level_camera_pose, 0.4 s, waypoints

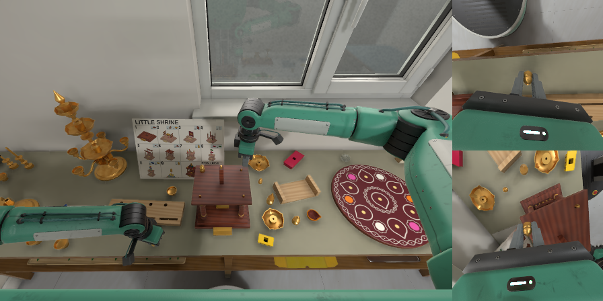R 73 529 440, 0 100 -1, -23 -1 -97, 18. L -269 736 220, 0 100 0, -97 0 24, 18. Base. Head 0 47. Camera 770, 0 73 68, 100 0 0
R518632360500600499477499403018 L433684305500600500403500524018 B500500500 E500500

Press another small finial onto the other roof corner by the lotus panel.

R510635359499600499474498403000 L433684305500600500403500524000
